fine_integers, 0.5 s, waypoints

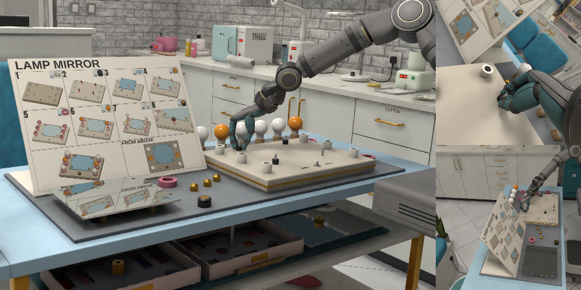R 555 251 895, -6 13 -99, 90 44 0, 6, tips 12 28 104, 21 49 106, 5 44 105. Base. Camera -532 1096 1234, 79 -56 -24, -57 -82 4
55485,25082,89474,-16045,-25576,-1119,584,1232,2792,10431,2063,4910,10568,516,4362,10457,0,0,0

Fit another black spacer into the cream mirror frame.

55534,25078,89578,-16046,-25574,-1129,795,1230,2648,10447,2077,5078,10564,515,4511,10444,-1,4,0
